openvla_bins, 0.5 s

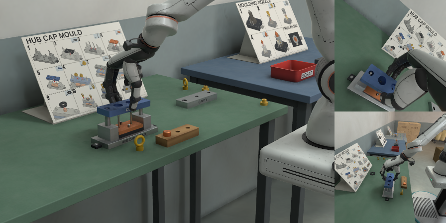R -128 -29 1654, -1 95 33, -72 -24 65, 52, tips 22 30 177, 34 103 178, 9 103 178, -15 61 79, -31 59 73. Base. Camera 608, -1 -95 -32

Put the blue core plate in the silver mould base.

128 137 131 128 128 128 70 128 128 128 128 128 128 128 128 128 128 128 128 128 128 128 128 128 128
